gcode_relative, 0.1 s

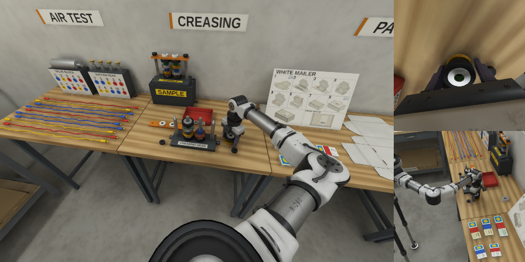R 796 -87 865, 0 0 -100, -72 -69 0, 68. Base. Head 8 45. Camera 251 11 1454, 70 10 -71, 14 -99 0

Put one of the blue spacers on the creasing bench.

G91 G1 X0.0 Y0.0 Z5.0
